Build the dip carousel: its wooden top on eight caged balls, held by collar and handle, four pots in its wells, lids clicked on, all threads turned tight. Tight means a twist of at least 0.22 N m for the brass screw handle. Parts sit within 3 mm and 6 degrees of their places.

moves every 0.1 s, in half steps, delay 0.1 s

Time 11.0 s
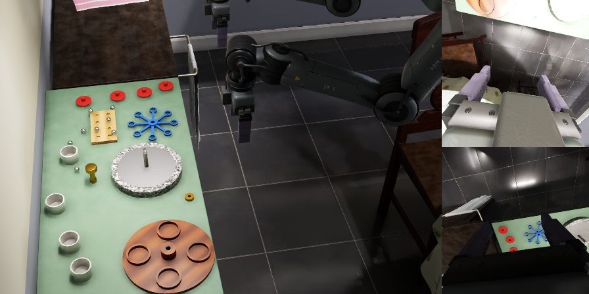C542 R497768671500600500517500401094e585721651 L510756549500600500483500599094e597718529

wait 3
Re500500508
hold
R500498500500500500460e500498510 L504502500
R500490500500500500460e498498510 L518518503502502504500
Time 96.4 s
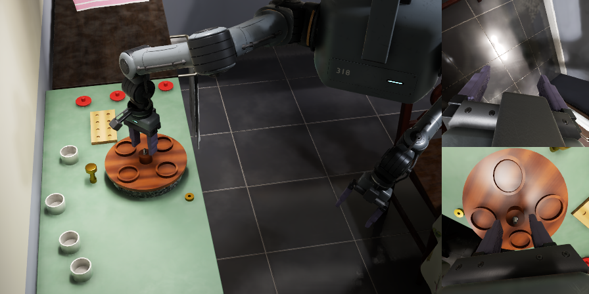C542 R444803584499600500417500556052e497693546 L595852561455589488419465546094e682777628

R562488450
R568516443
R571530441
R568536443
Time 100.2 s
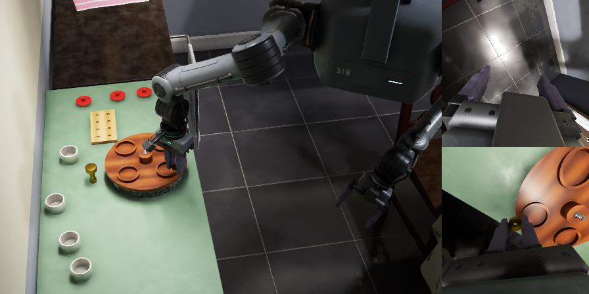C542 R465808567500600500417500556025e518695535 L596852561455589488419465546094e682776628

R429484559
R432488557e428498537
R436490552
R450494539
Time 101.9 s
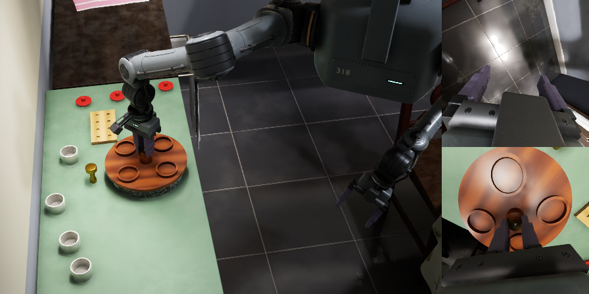C542 R444811585500600500417500556025e492700547 L596852561455589488419465546094e682776628

hold
hold
hold
R500498500500500500515
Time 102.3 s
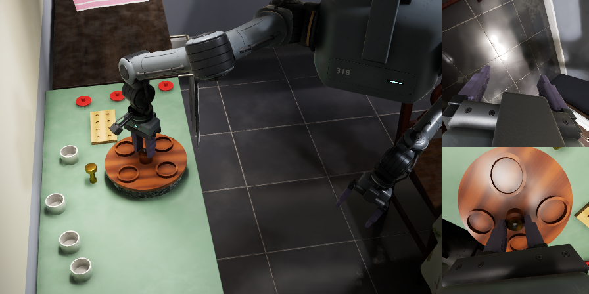C542 R444811585500600500417500556035e492700547 L596852561455589488419465546094e682776628

R498484500500498500500
R492468497500492500500
R473468493500470500500
R455476489500448500500
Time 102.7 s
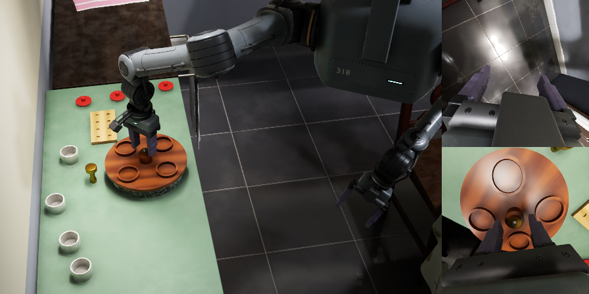C542 R442806585500600500414500551050e493698547 L596852561455589488419465546094e682776628

R449486489500440500500
R449496489500438500500
R455502489500436500500e476516516
R457502489500436500500e478518514
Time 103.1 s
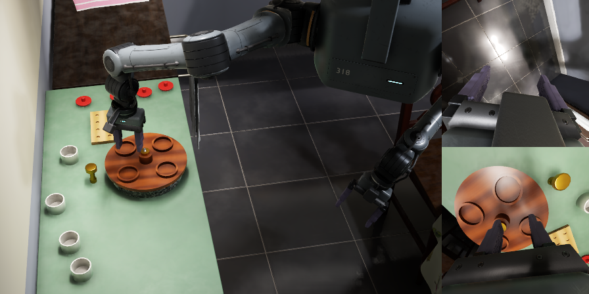C542 R432804582500600500401500513050e489701549 L595852561455589488419465546094e682776628

R457502489500438500500
R457504491500438500500
R457506489498436500500
R459506490498436500500
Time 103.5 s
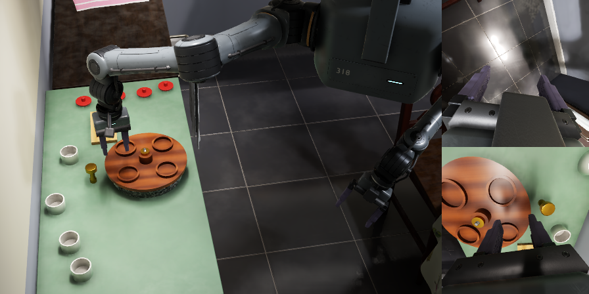C542 R421805580500600500409501459050e483708553 L596852561455589488419465546094e682776628

R457506489500438502500e475502526
R453506489500438502500e473502529
R449510489500438500500e468524533
R451518491500440500500e468532533
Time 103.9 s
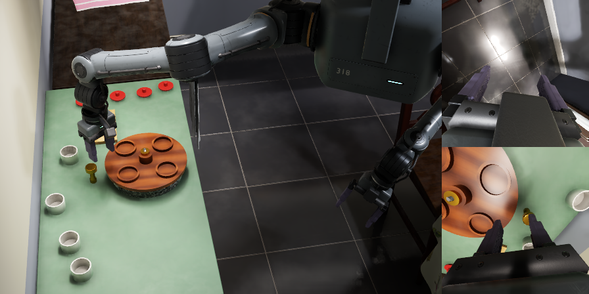C542 R413806577500600500435500424050e478709557 L596852561455589488419465546094e682777628

R467524490498456500500
R483528494500472500500
R494520497500486502500
R498506500
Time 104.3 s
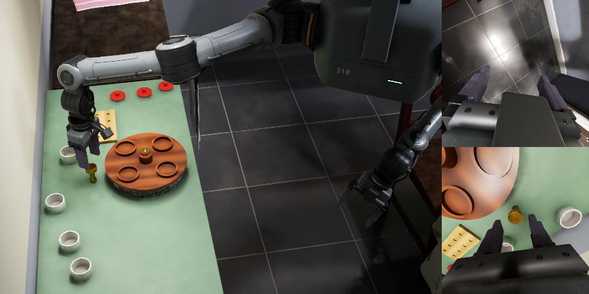C542 R405811576501600501466501406050e473717564 L596852561455589488419465546094e682776628

hold
hold
R500506500500490500500
R502514500500478500500
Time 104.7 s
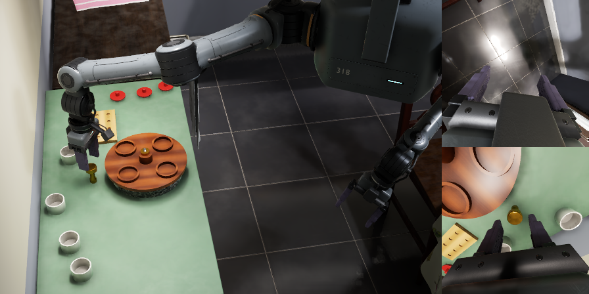C542 R405812576500600500467500406050e473717563 L595852561455589488419465546094e682776628

R502516502500472500500
R500516500500470500500e496508502
R500518500500472500500e495498506
R500518500500476500500
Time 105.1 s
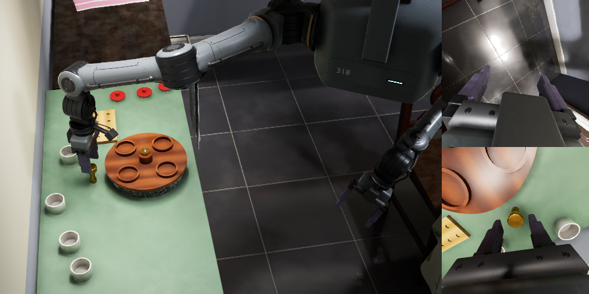C542 R405815576500600500486500401050e473719564 L596852561455589488419465546094e682777628

R500522502500486500500
R500524502
R500516500
hold
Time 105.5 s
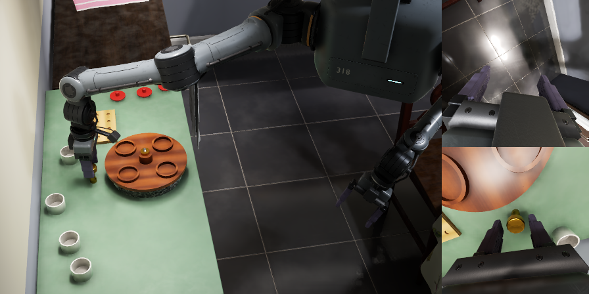C542 R405820576500600500497500400050e472722565 L596852561455589488419465546094e682776628

hold
R500498500500500500460
R500500500500500500460
R500500500500500500460
hold
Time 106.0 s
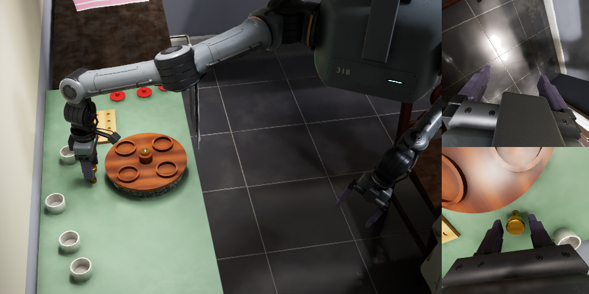C542 R405820576500600500497500400050e472722565 L596852561455589488419465546094e682776628

R500500500500500500461
hold
R500498500
R500482500
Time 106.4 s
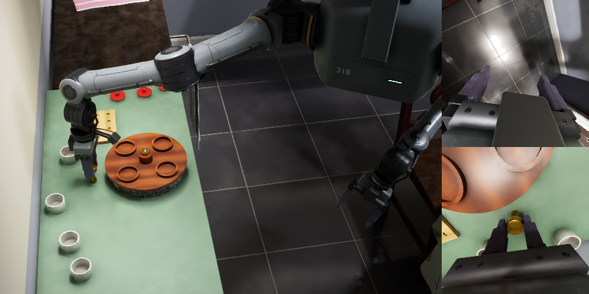C542 R405820576500600500497500400033e472722565 L596852561455589488419465546094e682776628

R500462500500498500500
R498438500500492500500
R502422502500486500500e509440491
R520418504500480500500e518424484
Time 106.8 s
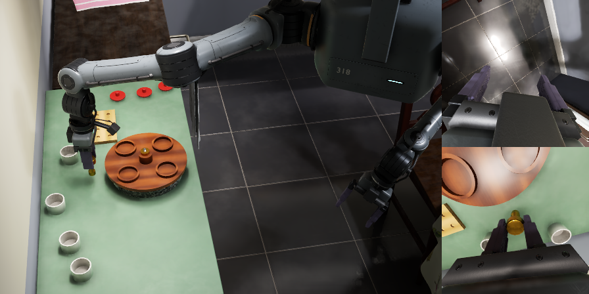C542 R405808576500600500503500400033e473714563 L596852561455589488419465546094e682777628

R543426511500474498500e533426471
R567446513500470500500e547438459
R582466519502468500500e556462450
R590478520502468498500e558484448
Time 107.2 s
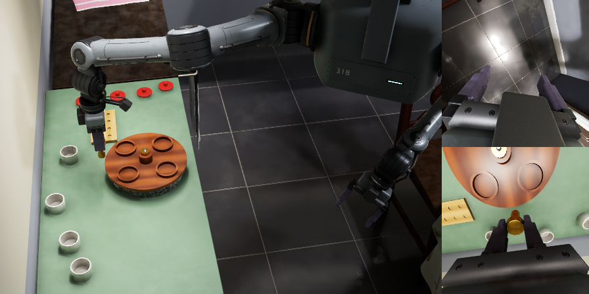C542 R419795579499600499525500403033e483700554 L596852561455589488419465546094e682776628

R592486520502468498500e555480458
R588490521500472500500e552472467
R582492521500478498500e545482473
R563500515502486498500e535496478
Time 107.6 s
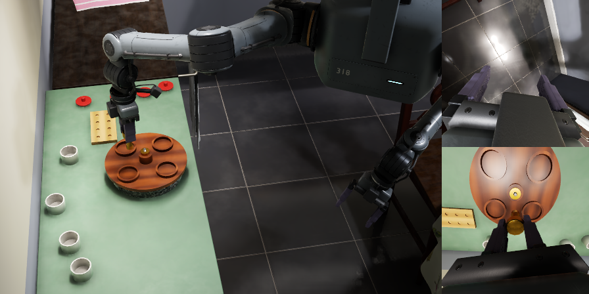C542 R438793584500600499545500411033e495696546 L596852561455589488419465546094e682777628

R541504508
R522504504500498498500
hold
R500500502500500500500
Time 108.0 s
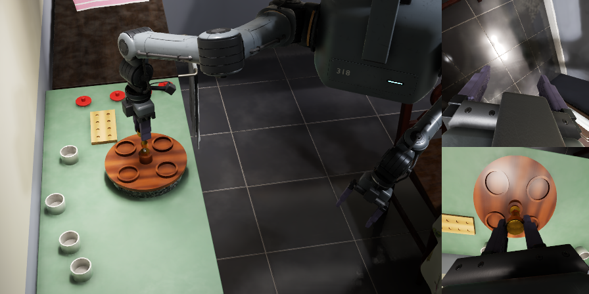C542 R444793585500600500547500412033e498696544 L596852561455589488419465546094e682777628

hold
hold
R498504500
R498508500
R498510500
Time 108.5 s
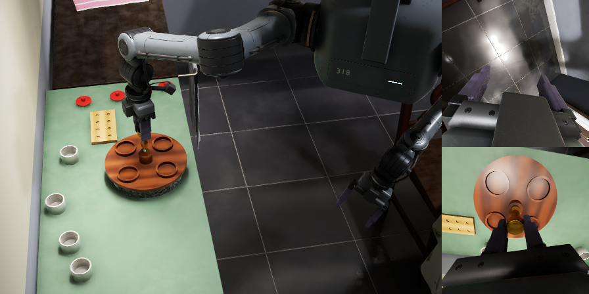C542 R444794585500600500547500412033e498697544 L596852561455589488419465546094e682777628

R498510500
R500508500
R500508500
R500508500
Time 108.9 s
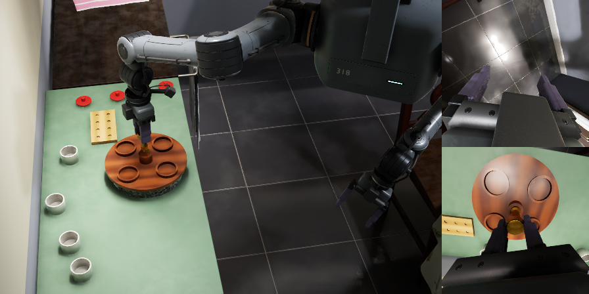C542 R444796585500600500547500412033e497698544 L596852561455589488419465546094e682777628

hold
hold
R500500500500508500504
R500500502500550500500
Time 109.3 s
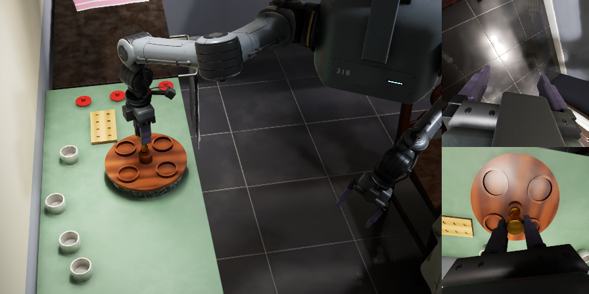C542 R444797585500600500547500412033e497699544 L596852561455589488419465546094e682777628

R500500502500594500500
R500500502500612500500e495470514
R500500502500616500500
R500500502500616500500e494468515
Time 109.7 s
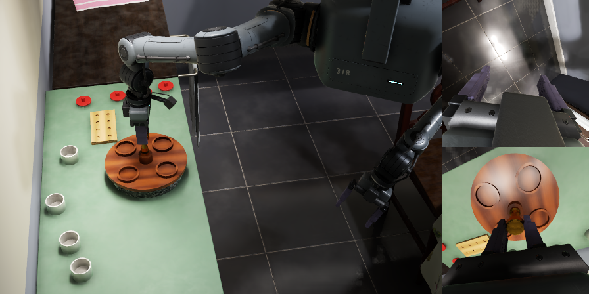C542 R444797585500600500478500402033e496693546 L596852561455589488419465546094e682776628

R500500502500616500500
R500500502500616500500e494468519
R500500502500616500500
R500500502500616500500
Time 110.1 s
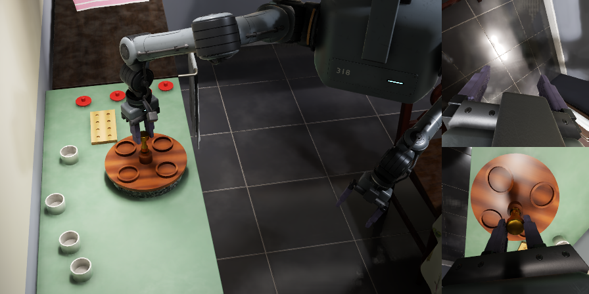C542 R444797585500600500410500456033e495686550 L596852560455589488419465546094e682777628

R500500502500616500500e491468525
R500500500500618500500
R500500500500618500500
R500500500498616500500e491470529
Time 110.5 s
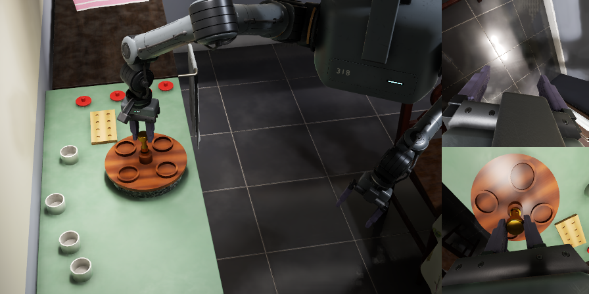C542 R444797585500600500405500533033e494681554 L596852561455589488419465546094e682777628

R500500500498616500500
R500500500500616500500e491470531
R500500500500616500500
R500500500498616500500
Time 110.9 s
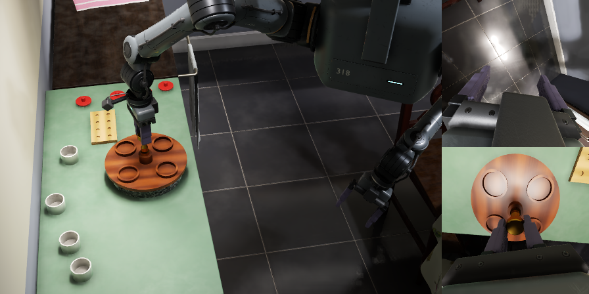C542 R444797585500600500466500594033e492674560 L596851561455589488419465546094e682777628

R500500500498616500500
R498500500500616500500e488474539
R498500500498616500500
R498500500498616500500
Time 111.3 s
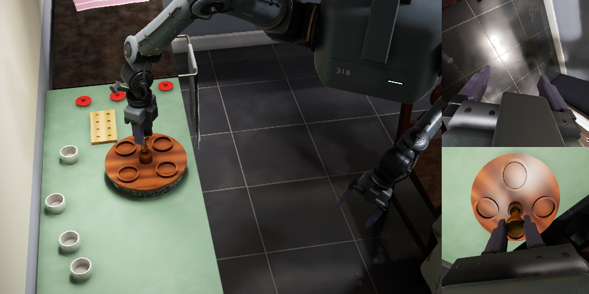C542 R444797585500600500553500585033e490669567 L596852561455589488419465546094e682776628

R498500500500616502500
R498500500500616502500e490482541
R498500500500616500500
R498500502498616502500
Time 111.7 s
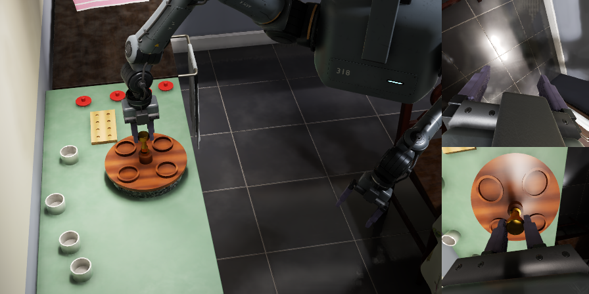C542 R444797585500600500599500512033e487665576 L596852560455589488419465546094e682777628

R498502502498608502510
R498502502500566500500
R498500500500522500500
hold
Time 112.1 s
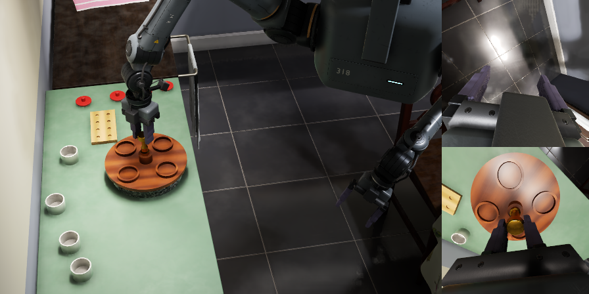C542 R444797585500600500582500443033e485662584 L596852561455589488419465546094e682777628

R500502500
hold
hold
hold
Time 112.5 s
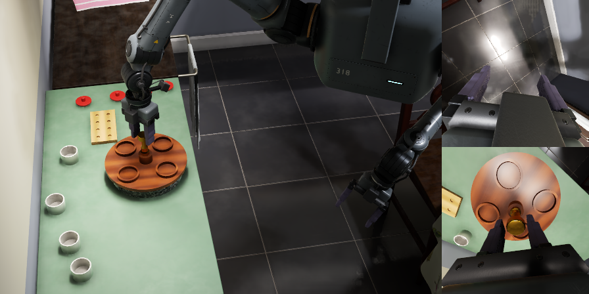C542 R443798585500600500581500441043e485662584 L596852561455589488419465546094e682777628

R500498502500450500500
R502500502502400500500e510508467
R502500498502384500500
R500500500500384500500
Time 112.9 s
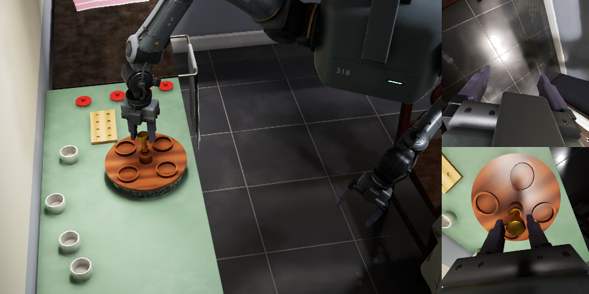C542 R444798585500600500599500487043e486663580 L596852561455589488419465546094e682776628

R500500500500384500500
R500500500500384500500
R500500500500384500500e510518467
R500500500500384500500
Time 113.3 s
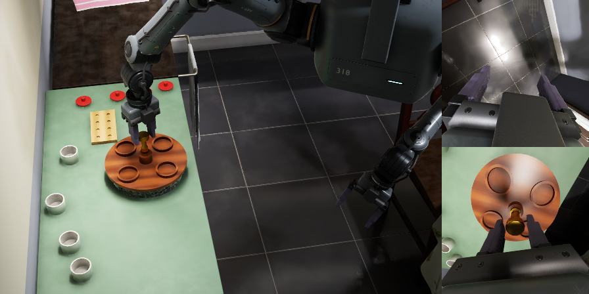C542 R444798585500600500572500569043e489667570 L596852561455589488419465546094e682776628

R500500500500384500500
R500500500500384500500
R500500500500384500500e509524471
R500500500500384500500
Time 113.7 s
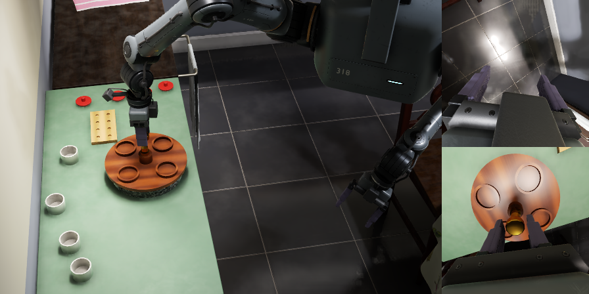C542 R444798585500600500480500598043e492674561 L596852561455589488419465546094e682777628

R500500500500384500500
R500500500500384500500e507528473
R500502500500386500500
R500502500500384500500
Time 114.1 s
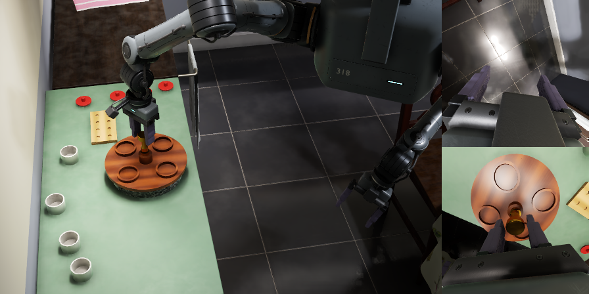C542 R444798585500600500411500546043e494680554 L596852561455589488419465546094e682777628

R500500500500384500500e506528479
R500500500500384500500
R500500500500384500500
R500500500500384500500e504528482
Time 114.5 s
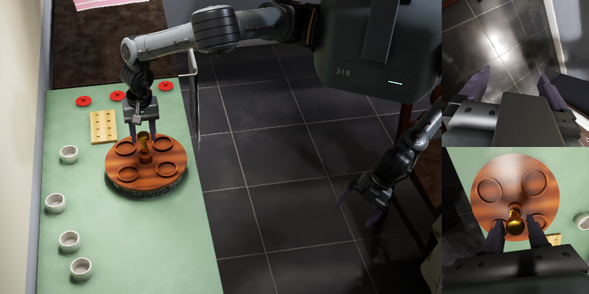C542 R444798585500600500405500469043e495686551 L596852561455589488419465546094e682777628

R500500500500384500500
R498500502500392500484
R500502500500434500500
R500500500
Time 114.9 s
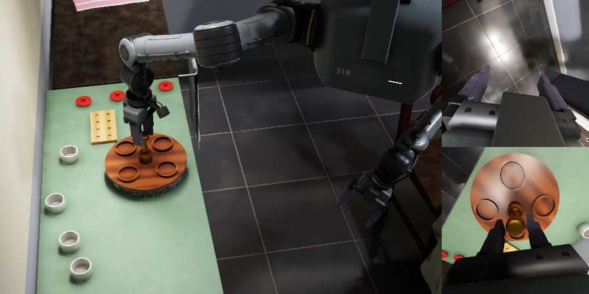C542 R444798585500600500460500408043e496693546 L596852561455589488419465546094e682776628

R500500500500498500500
hold
hold
R500500500500508500500
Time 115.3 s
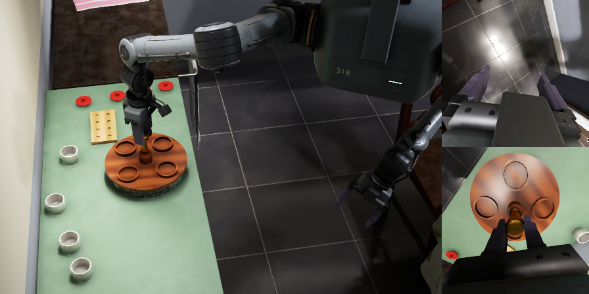C542 R444798585500600500461500408033e496693546 L596852561455589488419465546094e682776628

R500500500500550500500e497480510
R500500500500594500500
R500500500500612500500
R500500500500616500500e492468523
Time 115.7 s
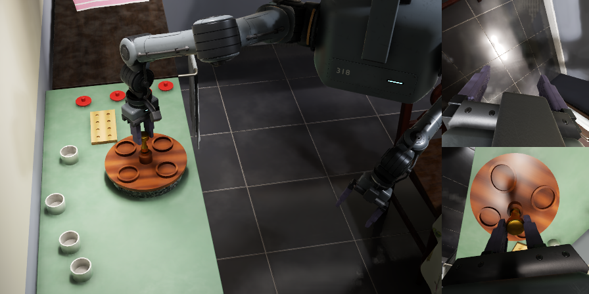C542 R444798585499600500422500437033e496690548 L596852561455589488419465546094e682776628

R500500500498616500500
R500500500498616500500
R500500500500616500500
R500500500500616500500e491468527
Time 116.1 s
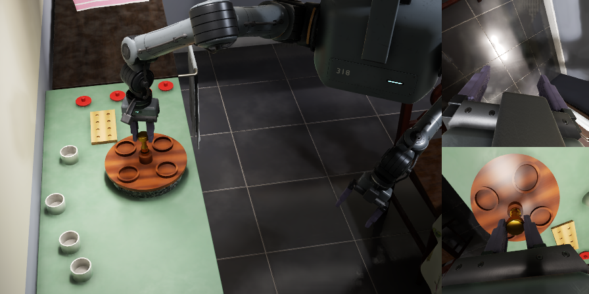C542 R444798585500600500402500521033e494683552 L596852561455589488419465546094e682777628

R500500500498616500500
R498500500498616500500
R498500500500618500500e491472531
R498500500498616500500
